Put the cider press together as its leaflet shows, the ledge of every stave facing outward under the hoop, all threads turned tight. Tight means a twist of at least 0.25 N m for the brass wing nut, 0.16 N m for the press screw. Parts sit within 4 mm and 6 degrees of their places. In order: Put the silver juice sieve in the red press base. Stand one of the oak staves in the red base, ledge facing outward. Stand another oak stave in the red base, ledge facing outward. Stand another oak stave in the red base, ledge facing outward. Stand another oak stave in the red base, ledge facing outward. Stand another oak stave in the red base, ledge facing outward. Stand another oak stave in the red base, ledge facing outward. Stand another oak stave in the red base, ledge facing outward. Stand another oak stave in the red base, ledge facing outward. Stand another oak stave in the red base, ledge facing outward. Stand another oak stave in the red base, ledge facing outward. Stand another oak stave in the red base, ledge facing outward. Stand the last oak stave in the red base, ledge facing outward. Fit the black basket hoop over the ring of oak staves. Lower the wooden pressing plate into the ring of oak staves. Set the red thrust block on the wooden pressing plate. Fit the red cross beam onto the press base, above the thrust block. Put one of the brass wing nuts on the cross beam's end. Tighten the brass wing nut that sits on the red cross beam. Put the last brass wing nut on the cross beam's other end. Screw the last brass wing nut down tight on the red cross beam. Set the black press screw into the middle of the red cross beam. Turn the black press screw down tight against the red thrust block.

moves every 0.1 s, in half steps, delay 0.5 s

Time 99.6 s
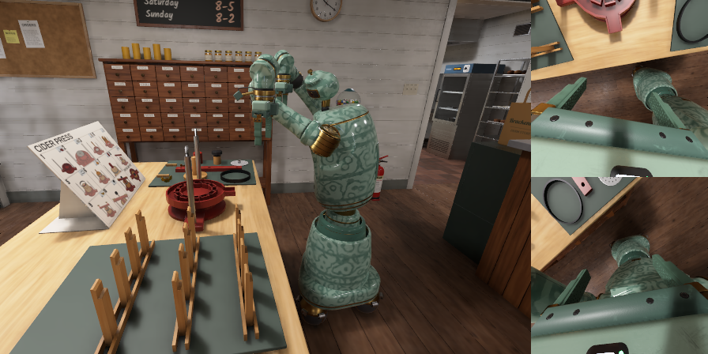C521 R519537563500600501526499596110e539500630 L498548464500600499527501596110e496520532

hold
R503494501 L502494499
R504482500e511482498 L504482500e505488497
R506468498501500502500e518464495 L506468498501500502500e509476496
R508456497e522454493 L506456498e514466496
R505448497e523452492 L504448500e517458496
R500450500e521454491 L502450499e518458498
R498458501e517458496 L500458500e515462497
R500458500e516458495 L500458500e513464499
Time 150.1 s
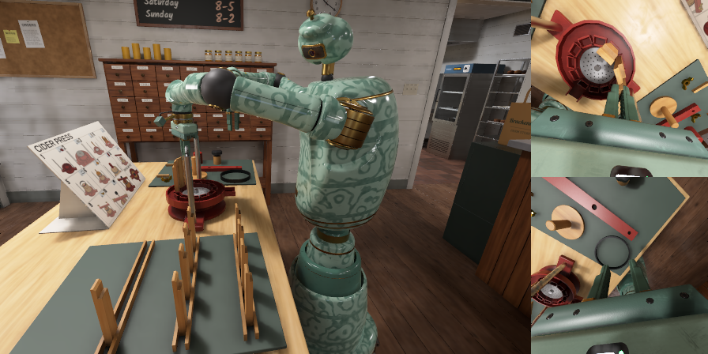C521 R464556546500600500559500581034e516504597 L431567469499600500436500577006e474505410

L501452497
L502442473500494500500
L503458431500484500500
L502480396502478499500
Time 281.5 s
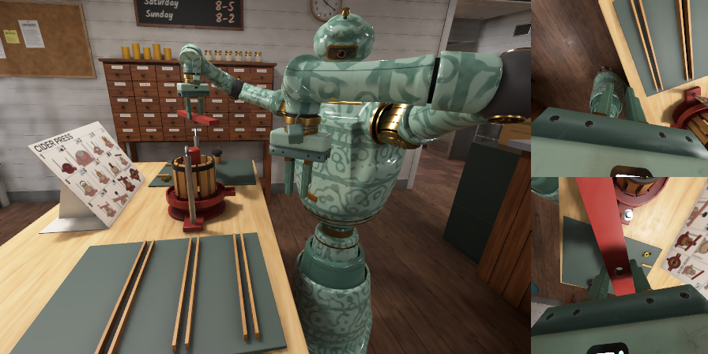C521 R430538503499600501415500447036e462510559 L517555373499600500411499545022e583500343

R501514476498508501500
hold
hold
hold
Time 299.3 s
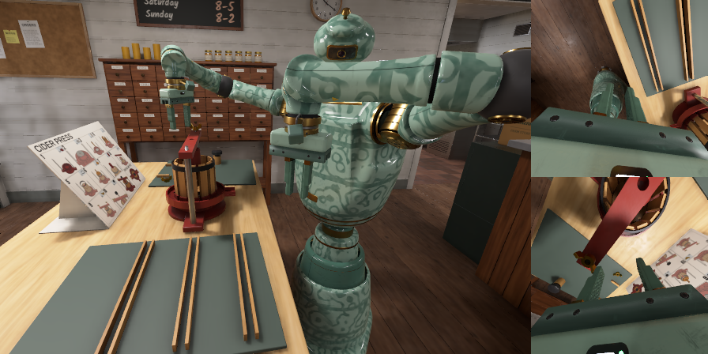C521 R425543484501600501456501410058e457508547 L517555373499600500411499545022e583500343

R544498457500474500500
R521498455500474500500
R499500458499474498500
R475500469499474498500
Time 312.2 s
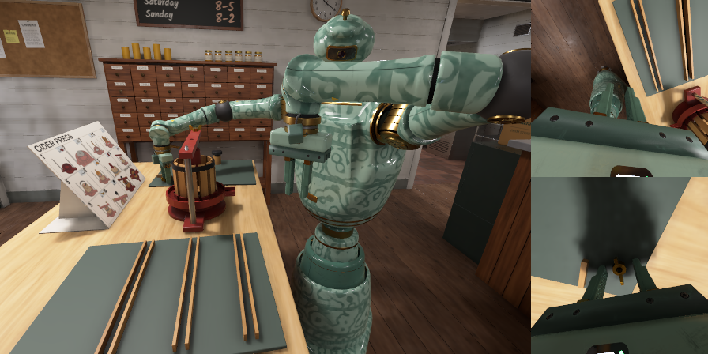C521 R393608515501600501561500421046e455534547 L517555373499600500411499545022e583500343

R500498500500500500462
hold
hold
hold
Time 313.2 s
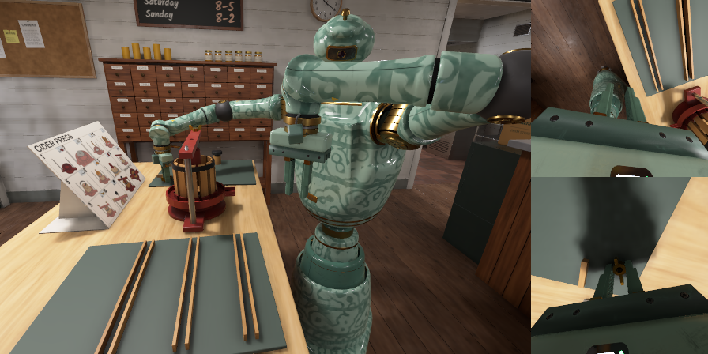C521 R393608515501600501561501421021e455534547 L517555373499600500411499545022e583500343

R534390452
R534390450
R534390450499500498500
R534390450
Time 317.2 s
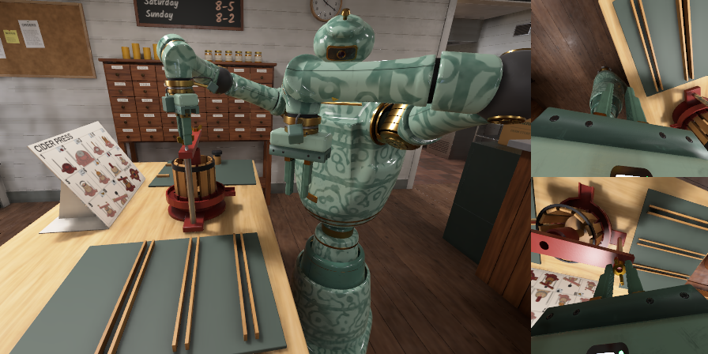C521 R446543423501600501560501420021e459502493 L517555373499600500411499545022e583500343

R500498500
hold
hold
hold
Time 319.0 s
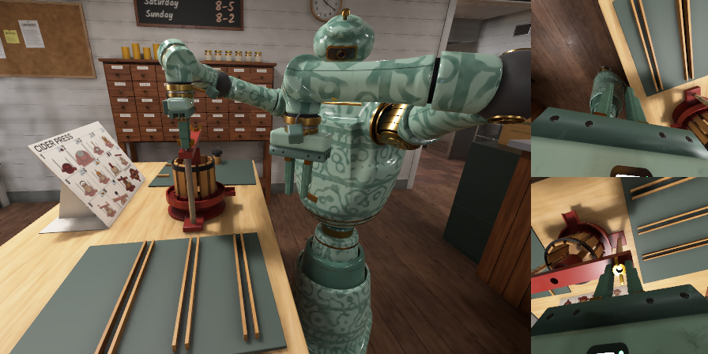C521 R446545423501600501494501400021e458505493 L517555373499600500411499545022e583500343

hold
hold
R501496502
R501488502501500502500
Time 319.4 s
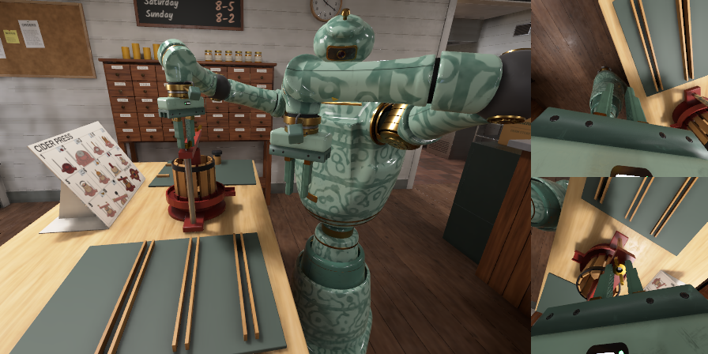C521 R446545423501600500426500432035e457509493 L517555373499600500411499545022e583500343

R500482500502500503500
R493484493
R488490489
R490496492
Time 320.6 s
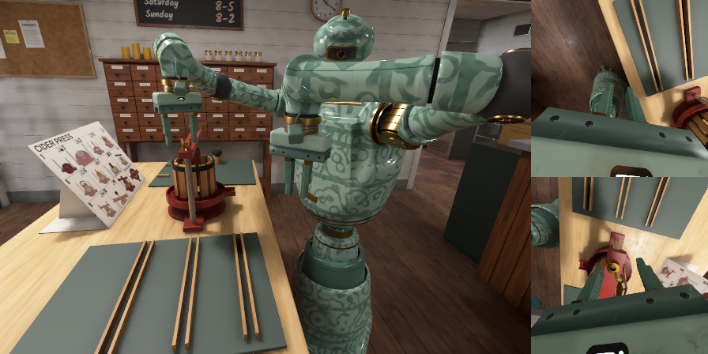C521 R444542422499600500420500440058e458506490 L517555373499600500411499545022e583500343

R459500495498474501500
R459500517499474503500
R465498534499472503500
R480498546498472501500
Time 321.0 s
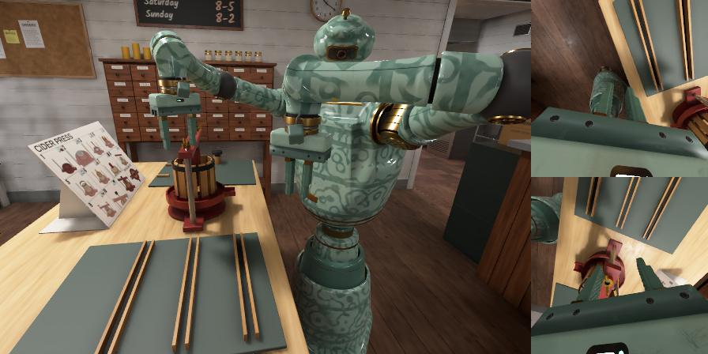C521 R445543411500600501433501426058e466505478 L517555373499600500411499545022e583500343

R500500548500474500500
R523500540500474500500
R543498527500474500500
R558498508500474500500
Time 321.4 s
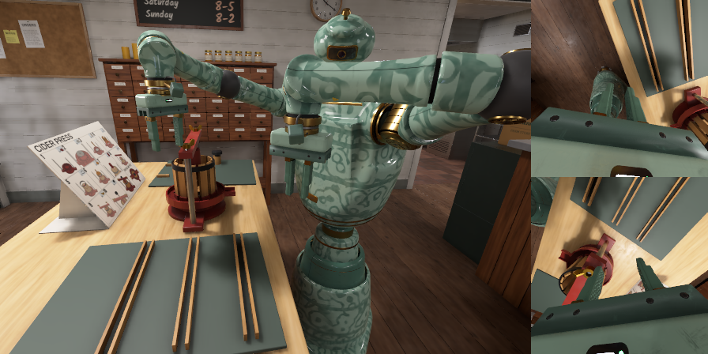C521 R437543413500600501450500414058e466504478 L517555373499600500411499545022e583500343

R563498488502474499500
R559500469502474499500
R547498458502474499500
R521498455500474500500
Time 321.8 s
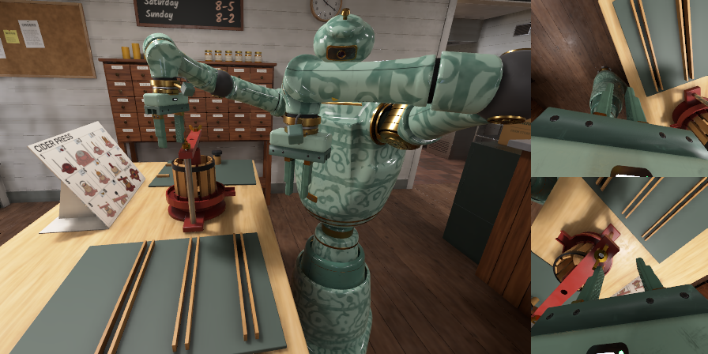C521 R442543421499600500470500404058e459504490 L517555373499600500411499545022e583500343

R499500458500474500500
R475500469499474498500
R460500483497474499500
R452500502498474501500
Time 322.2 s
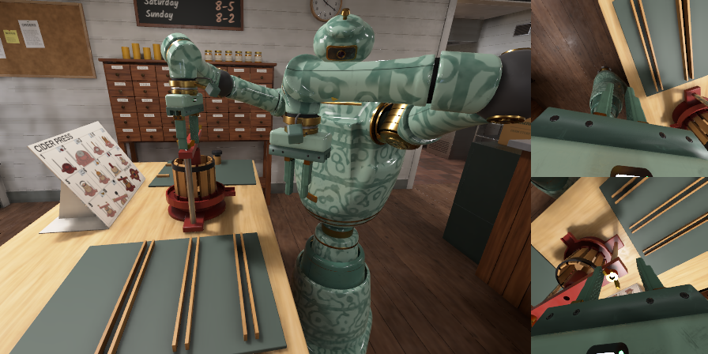C521 R452543416499600501488501401058e461503486 L517555373499600500411499545022e583500343

R454500520499474503500
R469498534498474501500
R489498545498474501500
R512498549501474502500
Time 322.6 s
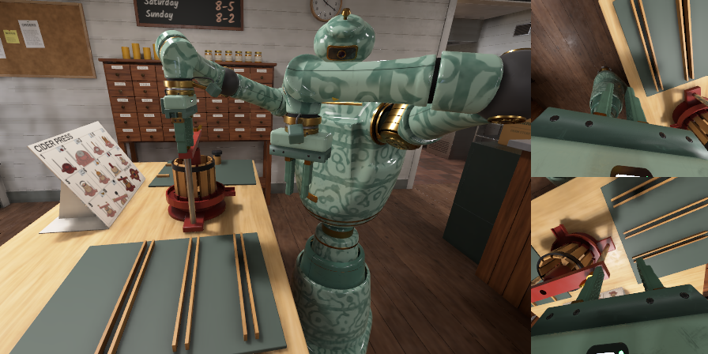C521 R448543409500600501508501400058e467502477 L517555373499600500411499545022e583500343

R535500544500474500500
R556500531500474500500e479506542 Le500500500
R566500517502474499500
R563498498502474499500
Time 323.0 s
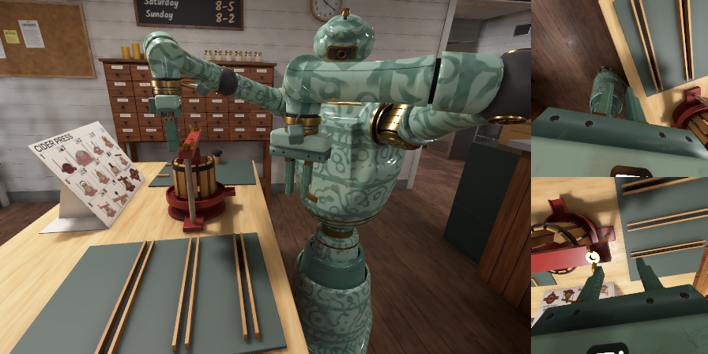C521 R442543415500600500528500404058e463502483 L517555372499600500411499545022e584500343

R552498481502474499500
R531498466502474499500
R507498460499474498500
R484500460499474498500
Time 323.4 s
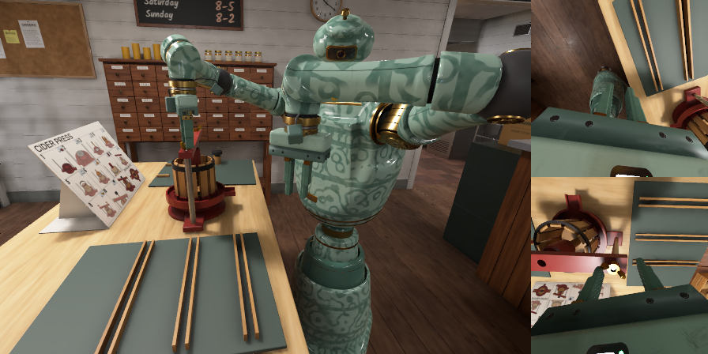C521 R452543422499600500547501412058e458502493 L517555373499600500411499545022e583500343

R465500468500474500500
R454500484498474501500
R452500502498474501500
R461500525498474501500
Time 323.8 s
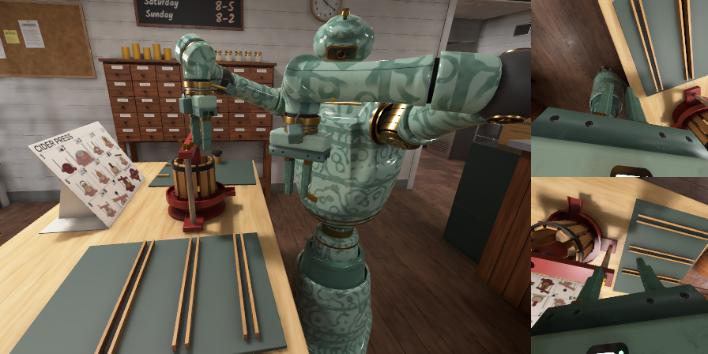C521 R458543416499600500564501423058e462501487 L517555373499600500411499545022e583500343

R478498543498474501500
R500498555500474500500
R519498559500474500500
R537498554501474502500
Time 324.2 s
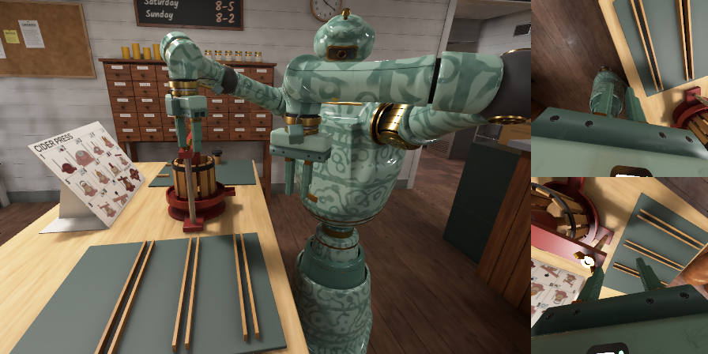C521 R449543412500600501579501439058e465501482 L517555373499600500411499545022e583500343

R549498542501474502500
R552500521502474499500
R548500498503474498500
R536500475502474499500
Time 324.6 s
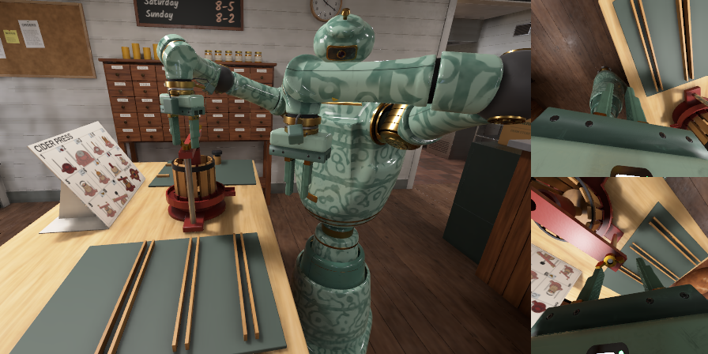C521 R449543422500600500589500455058e459500493 L517555373499600500411499545022e583500343

R519500459500474500500
R497500454499474498500
R479498456499474498500
R464500471500474500500
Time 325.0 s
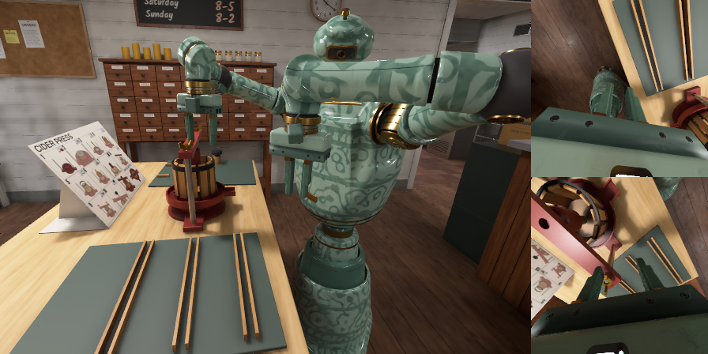C521 R458544427499600500596501474058e458499499 L517555373499600500411499545022e583500343

R457500489498474501500
R458500515498474501500
R462498537498474501500
R477498553500474500500
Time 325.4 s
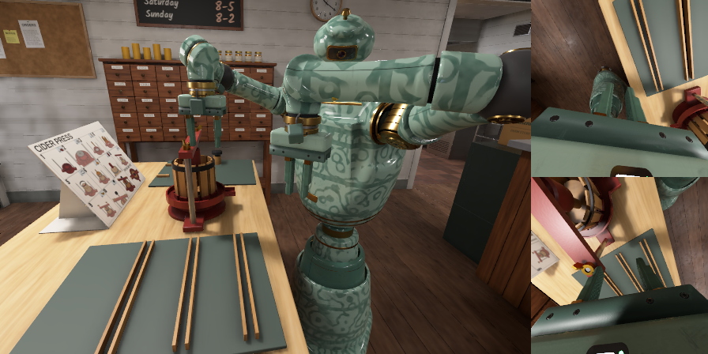C521 R459544418500600501600500493058e461498490 L517555373499600500411499545022e583500343

R494498561500476500500
R503494541501486502500e486502537
R503486515e498498508
R502482496
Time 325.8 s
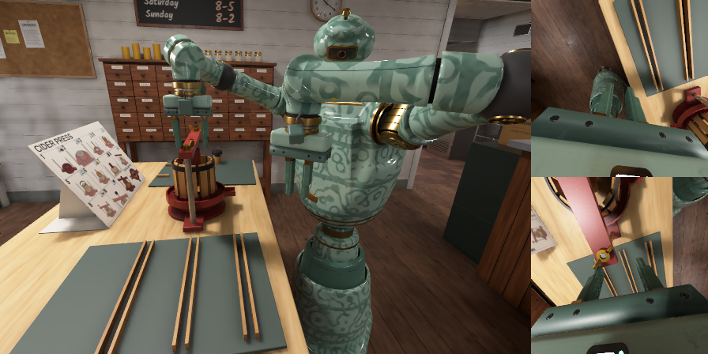C521 R450544420500600500599500514058e461498491 L517555373499600500411499545022e583500343

R498480489500500500500
R490486480
R484494475
R488500481
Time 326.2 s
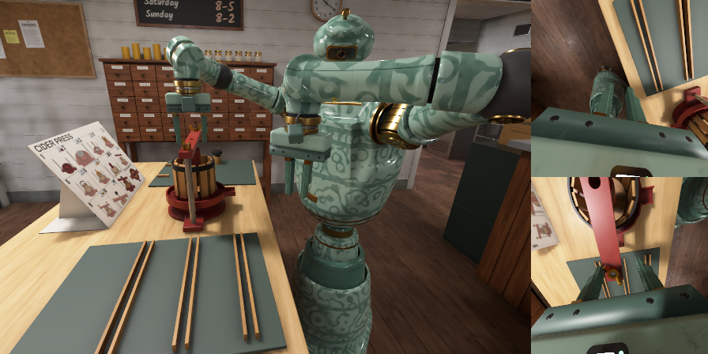C521 R449542428499600500597501525058e458498499 L517555373499600500411499545022e583500343

hold
hold
hold
hold
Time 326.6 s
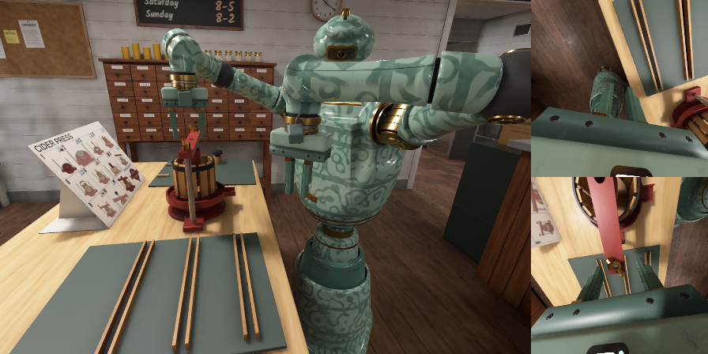C521 R447540424499600501597500525058e460496494 L517555373499600500411499545022e583500343

R500512500500506500500
R501524502500510500500
R501528502
R501526502500502500500
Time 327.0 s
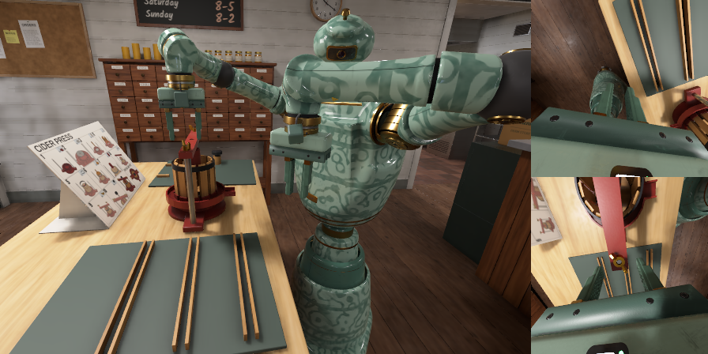C521 R446540423499600501597501525058e461496494 L517555373499600500411499545022e583500343

R501516502
hold
hold
R500498500500500500460
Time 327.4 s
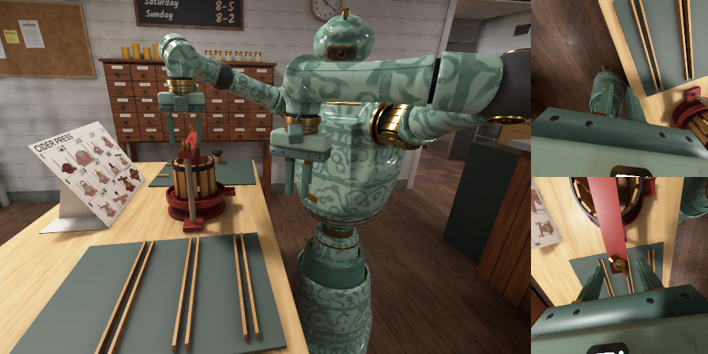C521 R446544423499600501598501521058e459499494 L517555373499600500411499545022e583500343

R500498500500500500460
R503500501500500500460
hold
hold
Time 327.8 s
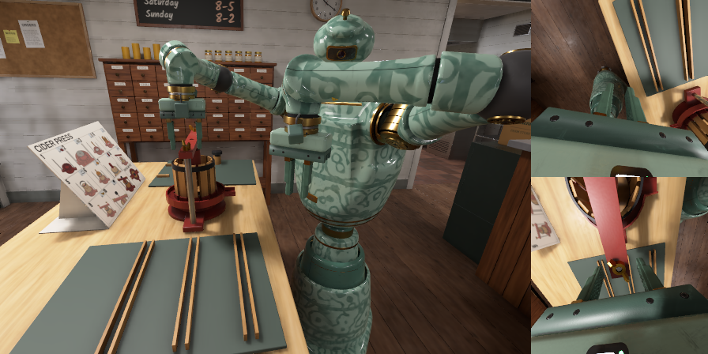C521 R446546423499600501598501521058e459500494 L517555373499600500411499545022e583500343

hold
R501500502500538500500
R501500502500574500500
R501500502500586500500
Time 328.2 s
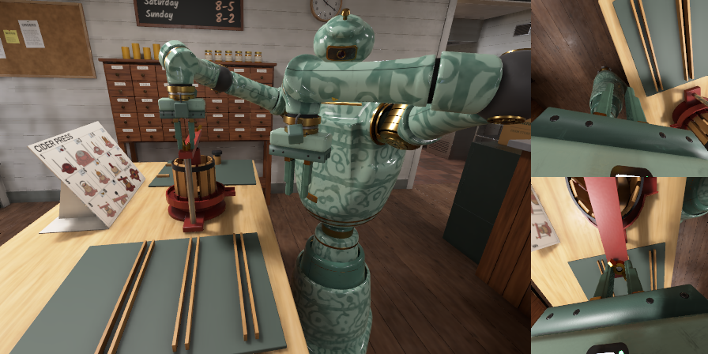C521 R446546423499600501598501521020e459500494 L517555373499600500411499545022e583500343

R503500501500586500500
R503500501500586500500
R503500501500586500500
R503500501500588500500
R503500501500582500500e496516498
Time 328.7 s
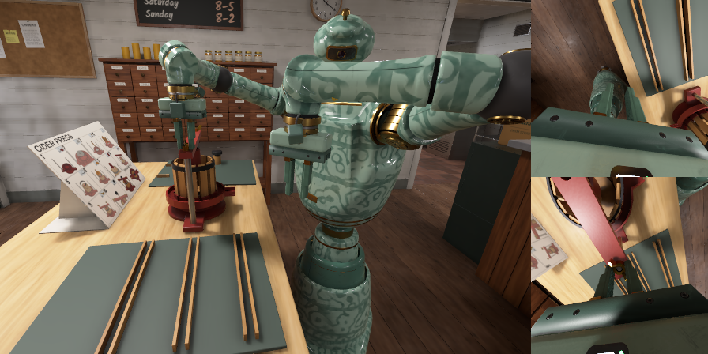C521 R446546423499600501597501477020e458501494 L517555373499600500411499545022e583500343

R503500501500560500500
R503500501500538500500
R503500501500528500500
R503500501500526500500
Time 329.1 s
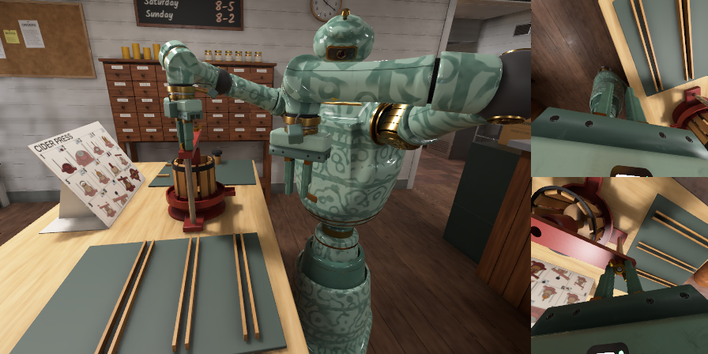C521 R446546423499600501562501421020e458502494 L517555373499600500411499545022e583500343

R503500501500526500500
R503500501500526500500
R503500501500526500500
R503500501500526500500
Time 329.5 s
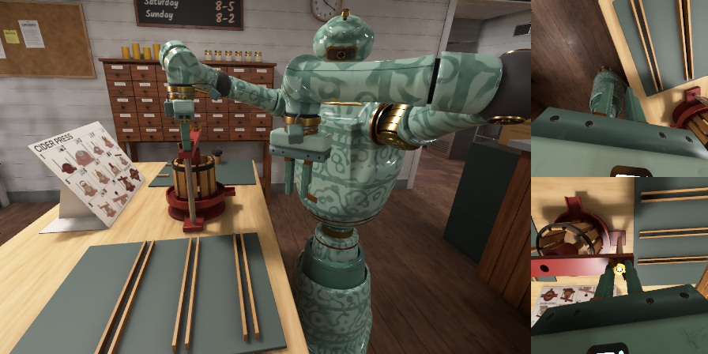C521 R446546423499600501530501405020e458504494 L517555373499600500411499545022e583501343

R503500501500526500500
R503500501500526500500
R503500501500526500500
R503500501500526500500
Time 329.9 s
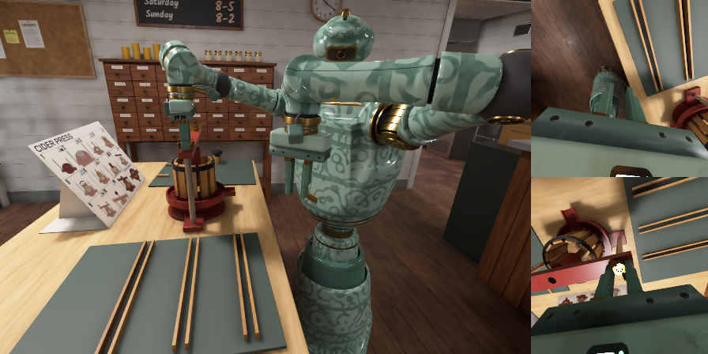C521 R446546423499600501511501401020e457505493 L517555373499600500411499545022e583501343

R503500501500520500500
R502500499500514500500
R500500500500512500500
R500500500500512500500
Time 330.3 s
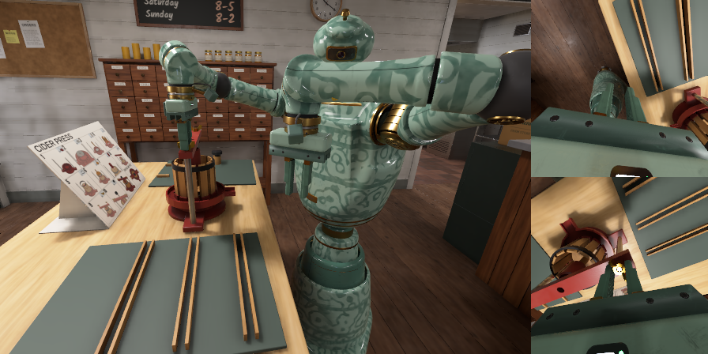C521 R446546423499600501491501400020e457506493 L517555373499600500411499545022e583501343

R500500500500510500500
R500500500500510500500
R500500500500512500500
R501500502500510500500
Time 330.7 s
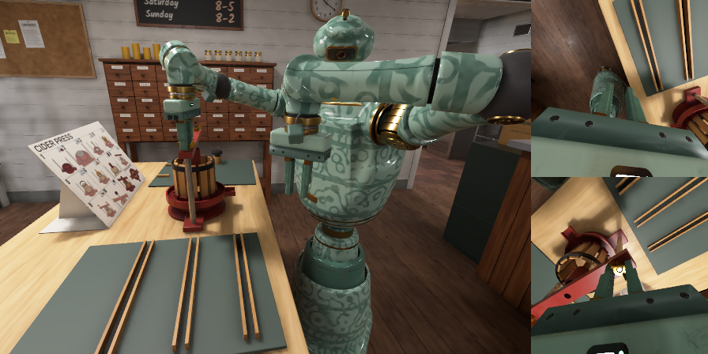C521 R446546423499600501481501402020e457506493 L517555373499600500411499545022e583501343

R503500501500510500500
R503500501500512500500
R503500501500512500500
R501498502500496500500
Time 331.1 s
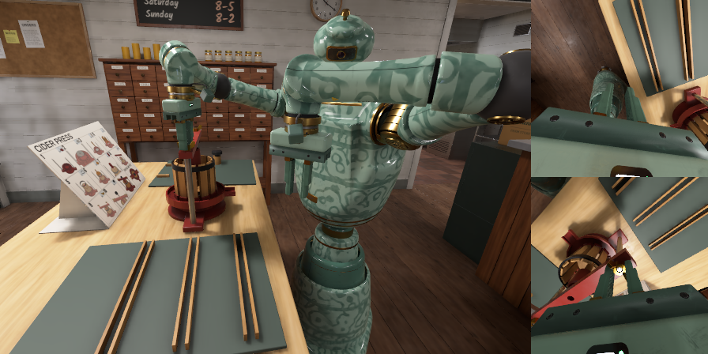C521 R446546423499600501474501404021e457506493 L517555373499600500411499545022e583501343

hold
hold
hold
hold
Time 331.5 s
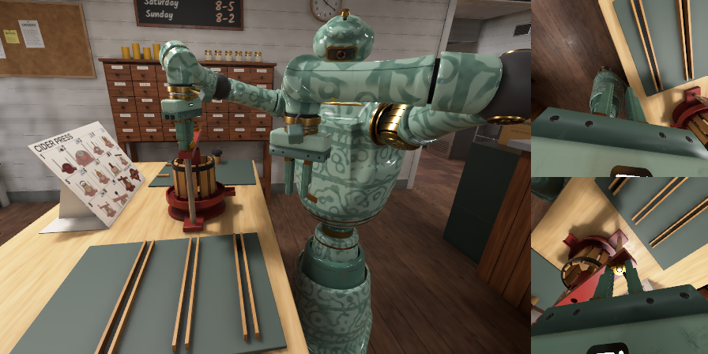C521 R446546423499600501468501405021e457506493 L517555373499600500411499545022e583501343

R503498501500500500525
hold
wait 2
R499488503
R501458509
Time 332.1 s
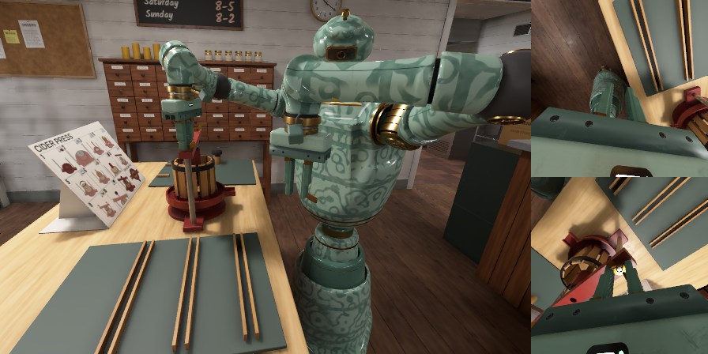C521 R446546423499600501470501404032e457506493 L517555373499600500411499545022e583501343

R508444531
R515462576
R519486611500500500530
R521496625
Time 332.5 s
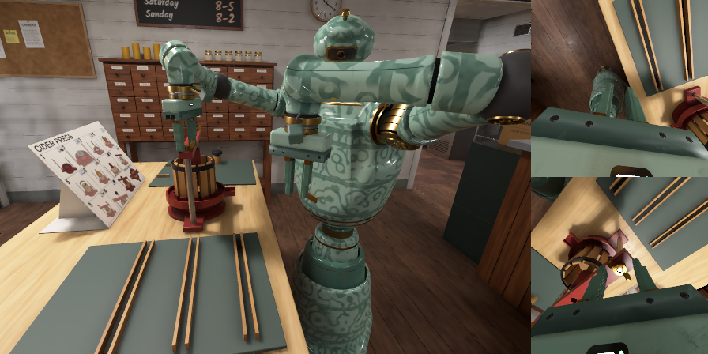C521 R446546424499600501471501404046e457506493 L517555373499600500411499545022e583501343

R522498624
R524500622502498499500
R523500625
R523500625
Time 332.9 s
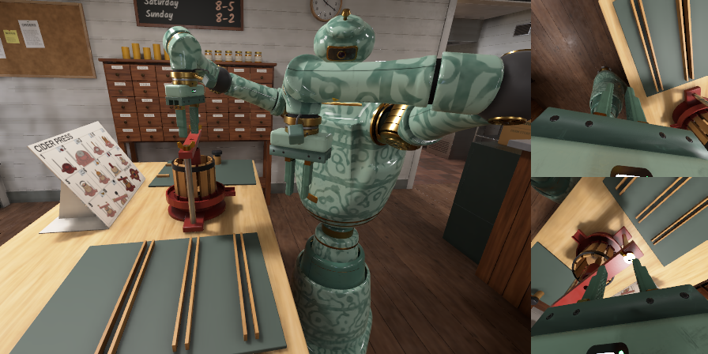C521 R448537435499600501470501404046e455501508 L517555372499600500411499545022e584501343

R523500621
R517500603
R511502581
R506502558
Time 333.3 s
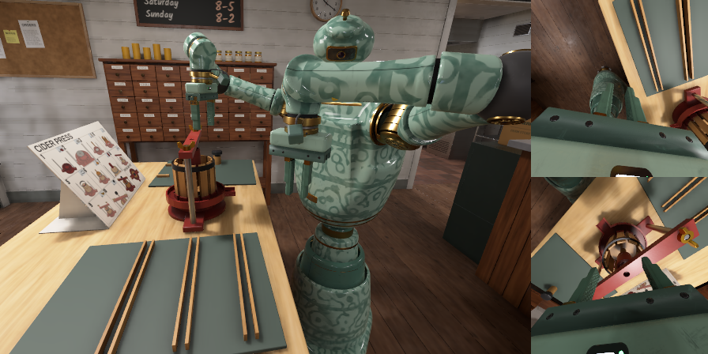C521 R453537462498600500471500404076e454504534 L517555373499600500411499545022e584501343

R500508555
R489524576
R481540600502498499500
R476548611
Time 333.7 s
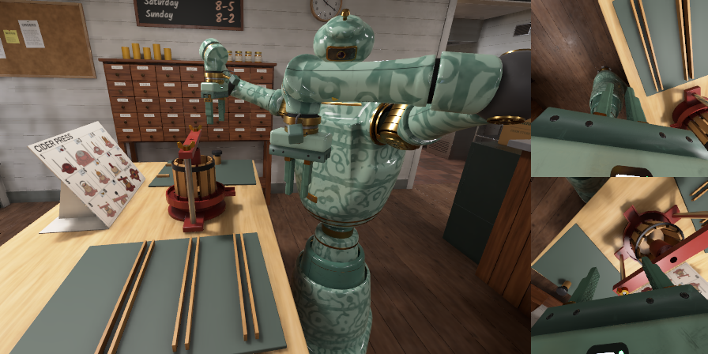C521 R457537488499600500471500404076e461507556 L517555373499600500411499545022e583501343

R475552609
R474554607
R472552608
R473552610
